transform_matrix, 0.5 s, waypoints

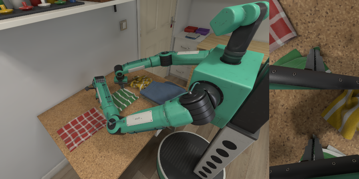R 724 72 796, 13 -17 -98, -79 -61 0, 4. L 735 313 796, 14 13 -98, 70 -71 0, 2. Base. Camera 14 655 1555, 52 -54 -66, -75 -66 -4
right matrix: 0.594 -0.794 0.130 0.724 -0.775 -0.608 -0.174 0.072 0.217 0.003 -0.976 0.796; gripper: 0.004
left matrix: 0.697 0.703 0.138 0.735 0.690 -0.711 0.134 0.313 0.192 0.002 -0.981 0.796; gripper: 0.002
base: 0.000 0.000 0.000

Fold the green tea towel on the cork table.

right matrix: 0.594 -0.794 0.126 0.706 -0.777 -0.608 -0.164 0.075 0.206 0.000 -0.979 0.842; gripper: 0.000
left matrix: 0.697 0.703 0.140 0.718 0.690 -0.711 0.136 0.315 0.195 0.001 -0.981 0.843; gripper: 0.000
